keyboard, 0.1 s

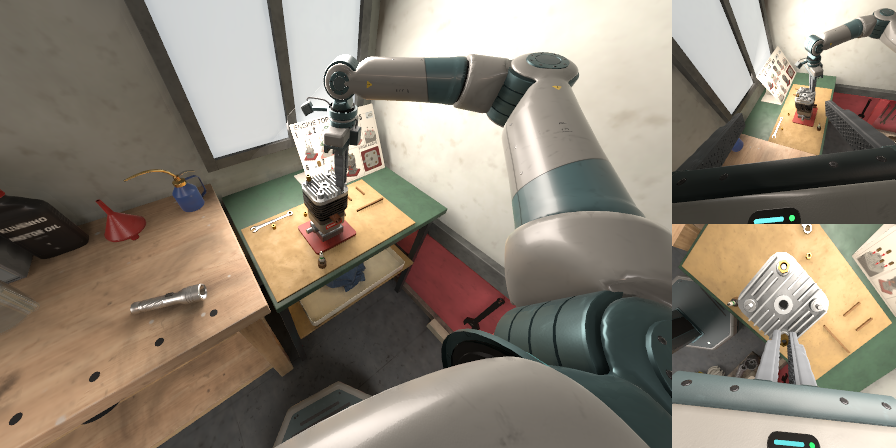R 16 392 540, 0 100 0, 34 0 94, 12. L -363 -7 230, 45 53 72, 85 1 -53, 128. Base. Head -24 47. Camera 643, 0 73 68, 100 0 0

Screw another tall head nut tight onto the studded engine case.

R> e4 x6
